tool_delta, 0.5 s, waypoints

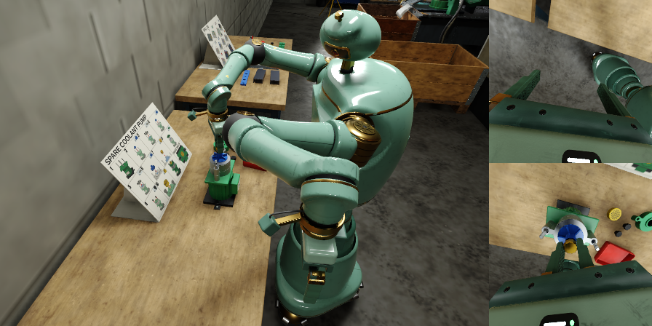R -82 616 857, 0 100 0, -31 0 95, 24. L 126 493 308, 0 100 0, 10 0 99, 110. Base. Camera 853, 1 63 78, 100 -2 0

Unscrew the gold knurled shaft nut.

R501500500500500473476 L500500500500500500500 B500500500
